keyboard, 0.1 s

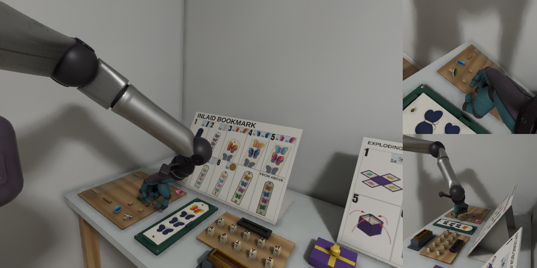R -129 398 603, -11 99 -4, -86 -7 50, 9, tips 17 30 106, 17 65 108, 6 43 74, -10 40 66, -22 39 59. Base. Camera 423, 1 26 96, 100 -4 0

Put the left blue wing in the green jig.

> a22 r1 s1 i1 q2 l1
